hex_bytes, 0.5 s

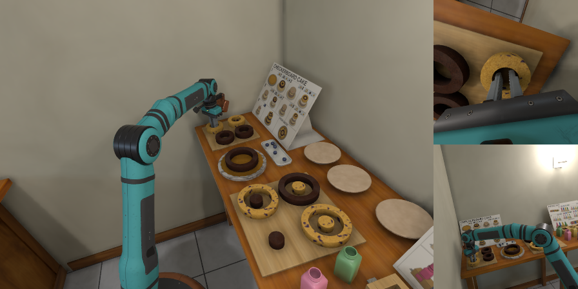R -118 672 1155, 0 100 0, -69 0 72, 16. Base. Camera 702, -9 56 82, 99 16 0

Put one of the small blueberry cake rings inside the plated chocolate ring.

81B7E77098027F4800BC5800800800
